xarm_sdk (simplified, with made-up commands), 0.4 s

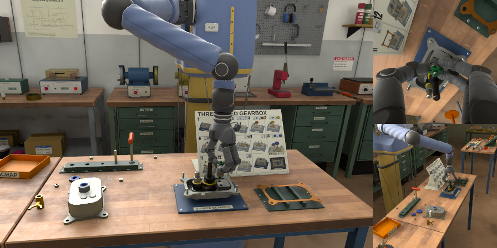R 772 -88 98, 2 2 -100, 88 48 2, 14, tips 0 -20 158, 15 16 160, -15 16 160. Base. Camera 1659 -273 552, -95 6 -31, 6 100 2
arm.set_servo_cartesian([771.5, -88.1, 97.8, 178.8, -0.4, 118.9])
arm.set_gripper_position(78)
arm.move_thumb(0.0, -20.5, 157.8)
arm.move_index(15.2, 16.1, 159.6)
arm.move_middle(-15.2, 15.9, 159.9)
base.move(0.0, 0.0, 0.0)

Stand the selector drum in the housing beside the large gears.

arm.set_servo_cartesian([769.9, -87.4, 88.3, 178.9, 0.4, 117.6])
arm.set_gripper_position(2)
arm.move_thumb(0.0, -10.9, 152.9)
arm.move_index(15.2, 8.2, 155.6)
arm.move_middle(-15.2, 7.2, 155.9)
